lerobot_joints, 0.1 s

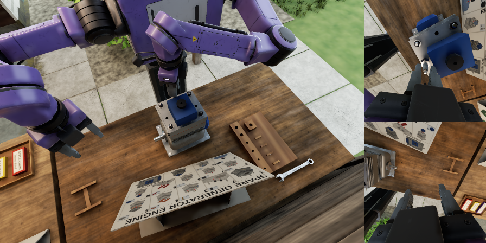R joints 148 87 52 120 -27 -135 59, 389 -383 1126, 0 0 -100, 42 -91 0, 60. L joints 78 -2 106 108 -42 -141 -145, 290 -102 1060, 0 0 -100, 80 -59 0, 20. Torso joints 797. Base. Camera 643 -216 1539, -43 16 -89, 42 91 -4
{"right_j1.pos": 148.0, "right_j2.pos": 87.1, "right_j3.pos": 52.2, "right_j4.pos": 119.6, "right_j5.pos": -27.3, "right_j6.pos": -134.8, "right_j7.pos": 58.9, "right_grip.pos": 64, "left_j1.pos": 77.9, "left_j2.pos": -1.7, "left_j3.pos": 106.4, "left_j4.pos": 108.2, "left_j5.pos": -42.0, "left_j6.pos": -141.3, "left_j7.pos": -144.5, "left_grip.pos": 22, "t1.pos": 797.4, "forward.pos": 0.0, "left.pos": 0.0, "turn_left.pos": 0.0}

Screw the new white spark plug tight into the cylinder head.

{"right_j1.pos": 148.0, "right_j2.pos": 87.1, "right_j3.pos": 52.2, "right_j4.pos": 119.6, "right_j5.pos": -27.3, "right_j6.pos": -134.8, "right_j7.pos": 58.8, "right_grip.pos": 64, "left_j1.pos": 84.2, "left_j2.pos": -0.3, "left_j3.pos": 102.5, "left_j4.pos": 108.0, "left_j5.pos": -44.3, "left_j6.pos": -130.7, "left_j7.pos": -119.1, "left_grip.pos": 22, "t1.pos": 797.6, "forward.pos": 0.0, "left.pos": 0.0, "turn_left.pos": 0.0}
